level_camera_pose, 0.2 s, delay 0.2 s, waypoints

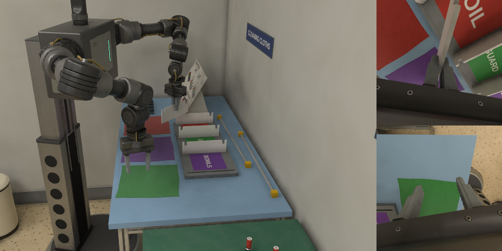R -173 687 1148, -1 100 0, -94 -1 -35, 60. L -60 705 1783, -1 100 -2, 79 -1 -62, 5. Base. Camera 1662, 0 41 91, 100 -1 0
R457672537499600500406499465060 L485676696499600498579499438005 B500500500

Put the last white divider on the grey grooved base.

R456672536499600500406499465060 L485676695499600498579499438000 B500500400
